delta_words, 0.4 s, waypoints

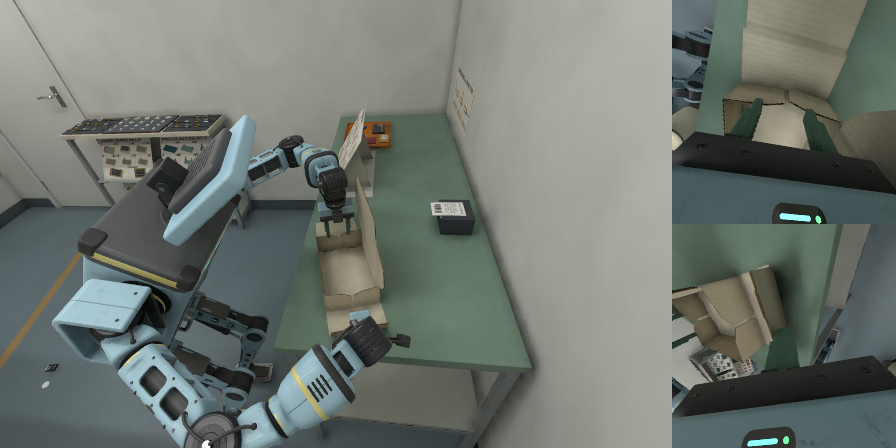R -1 735 434, -7 82 56, 11 57 -82, 0. L -53 717 809, -1 100 0, 99 1 14, 57. Base. Camera 802, -5 64 76, 100 8 0

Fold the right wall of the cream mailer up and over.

R down 42 away 20 tipaway 5 tipleft 1 open 1 L right 3 down 11 away 1 cw 1 close 1 B500500500
